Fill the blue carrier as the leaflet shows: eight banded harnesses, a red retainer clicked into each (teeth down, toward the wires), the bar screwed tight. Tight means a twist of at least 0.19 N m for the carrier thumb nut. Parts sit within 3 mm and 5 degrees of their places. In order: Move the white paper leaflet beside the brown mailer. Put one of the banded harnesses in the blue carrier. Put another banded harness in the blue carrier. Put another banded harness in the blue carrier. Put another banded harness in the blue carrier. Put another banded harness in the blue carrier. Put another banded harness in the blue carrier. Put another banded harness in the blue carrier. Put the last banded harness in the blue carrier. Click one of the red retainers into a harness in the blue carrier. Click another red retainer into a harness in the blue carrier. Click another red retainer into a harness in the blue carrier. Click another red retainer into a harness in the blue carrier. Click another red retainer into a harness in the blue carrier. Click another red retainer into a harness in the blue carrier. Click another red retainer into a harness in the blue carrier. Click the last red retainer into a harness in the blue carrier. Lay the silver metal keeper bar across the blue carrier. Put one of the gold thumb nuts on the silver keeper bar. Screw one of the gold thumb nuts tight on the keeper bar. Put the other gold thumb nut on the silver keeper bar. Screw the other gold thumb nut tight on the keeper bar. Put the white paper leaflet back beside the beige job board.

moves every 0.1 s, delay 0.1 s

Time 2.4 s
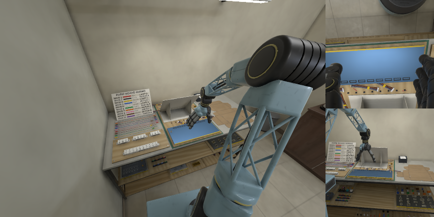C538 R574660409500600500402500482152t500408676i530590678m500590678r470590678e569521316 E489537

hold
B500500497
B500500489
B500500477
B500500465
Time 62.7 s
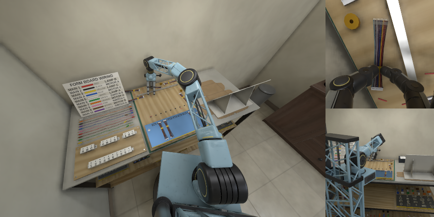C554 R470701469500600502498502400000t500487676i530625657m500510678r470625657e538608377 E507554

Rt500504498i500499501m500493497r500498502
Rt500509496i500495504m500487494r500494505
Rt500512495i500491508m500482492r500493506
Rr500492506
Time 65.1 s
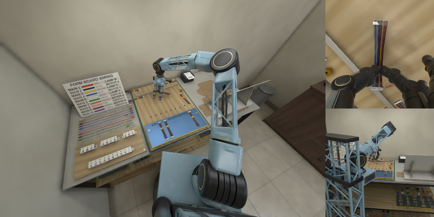C554 R495690438501600503467503406000t500488676i530595676m500508678r470597676e572576366 E507554

R539500453499516500500e534469474
R538500453499516500500
R539499453499516500500
R539500453498516500500
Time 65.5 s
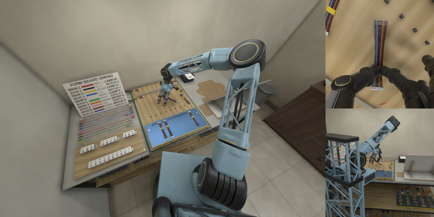C554 R510689420501600503446503416000t500488676i530595676m500508678r470597676e585563356 E507554

R539500453498516500500
R539500453499515500500e522472467
R539500453499515500500
R539500453499515500500
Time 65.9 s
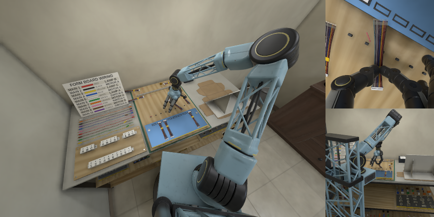C554 R525689401502600503430503429000t500488676i530595676m500508678r470597676e594550343 E507554

R538500454499515500500
R538500453499514500500
R538501454499514500500
R535503458499513500500e509481469
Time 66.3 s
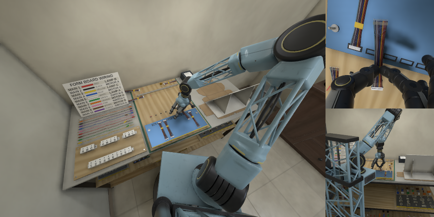C554 R540689382501600502416502445000t500488676i530595676m500508678r470597676e598538328 E507554

R528506466499512500500
R518511478499512500500
R509512490499510500500
R502508497
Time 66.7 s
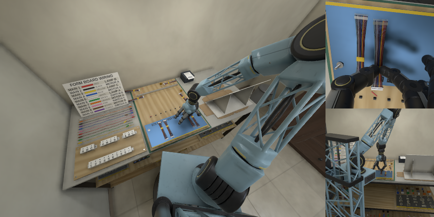C554 R550692370502600502408502461000t500488676i530595676m500508678r470597676e600531318 E507554

hold
hold
hold
R500503499499500500500
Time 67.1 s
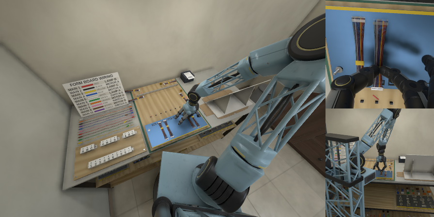C554 R551694369502600501407502463000t500488676i530595676m500508678r470597676e600532319 E507554

R501507497498500500500
R501510497
R501509498
R500506500
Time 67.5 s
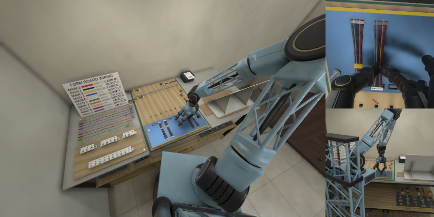C554 R551696368502600499407501463000t500488676i530595676m500508678r470597676e600534321 E507554

R499502502
hold
hold
hold
Rt500510495i500502499m500484492r500502499
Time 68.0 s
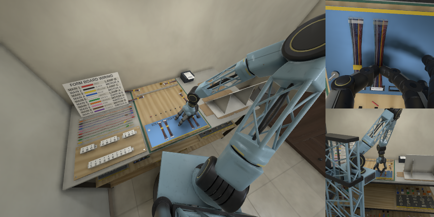C554 R551697368502600499407501463000t500488676i530595676m500508678r470597676e600535323 E507554

Rt500504498i500514492m500493496r500513492
Rt500497500i500517491m500503499r500517490
Rt500495500i500521487m500506500r500522485
Ri500517487r500515489
Ri500511491r500509492
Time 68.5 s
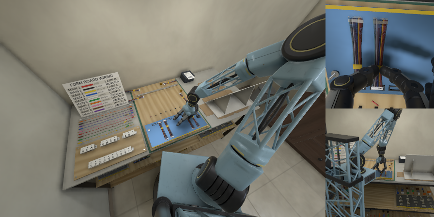C554 R551697369502600499407501463001t500486676i530613667m500511677r470615665e600535323 E507554

Ri500507494r500504496
R500500500r500503497
R500499500i500501499r500503497
R500498500
